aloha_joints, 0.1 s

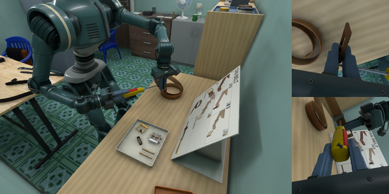R joints -34 9 11 122 -76 52 -170, 336 -158 120, 68 74 -1, 14 -12 98, 28. L joints 78 4 -88 71 -101 88 25, 486 -34 121, -1 2 -100, -68 -73 -1, 8. Torso joints 434. Base. Camera 650 -655 568, -30 72 -63, 92 38 -1
[1.370, 0.068, -1.542, 1.243, -1.769, 1.543, 0.431, 0.08, -0.588, 0.160, 0.198, 2.122, -1.330, 0.909, -2.969, 0.25, 0.434, 0.000, 0.000, 0.000]

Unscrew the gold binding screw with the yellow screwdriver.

[1.370, 0.066, -1.541, 1.242, -1.767, 1.546, 0.432, 0.00, -0.610, 0.180, 0.209, 2.129, -1.301, 0.907, -2.854, 0.01, 0.434, 0.000, 0.000, 0.000]
